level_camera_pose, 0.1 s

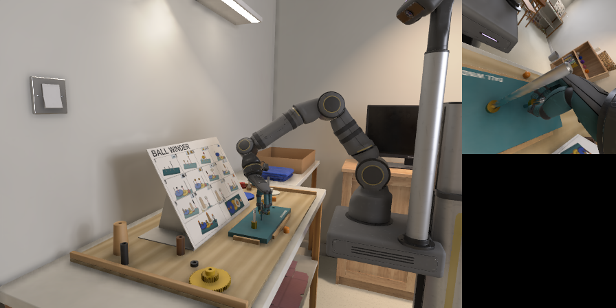R 104 329 944, -5 100 -4, 43 -1 -90, 10, tips 13 26 104, 20 49 105, 6 49 105. Base. Camera 391, 0 15 99, 100 -1 0
R526582486495600496543499410010t500500500i500500500m500500500 B500500500

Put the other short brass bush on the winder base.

R526587486494600496543499410000t501511497i499496499m499493497
